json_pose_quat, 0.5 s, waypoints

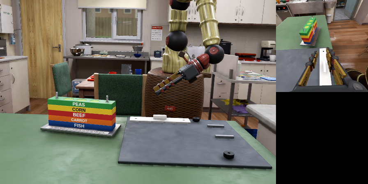R 507 -16 152, 18 -79 -59, -98 -21 -1, 32. Base. Camera 1574 144 363, -95 -23 -20, -24 97 3
{"arm": {"position": [0.507, -0.016, 0.152], "rotation": [0.280, 0.692, -0.563, 0.355], "gripper": 0.032}, "base": [0.000, 0.000, 0.000]}

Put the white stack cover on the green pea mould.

{"arm": {"position": [0.495, 0.003, 0.121], "rotation": [0.278, 0.695, -0.562, 0.352]}}
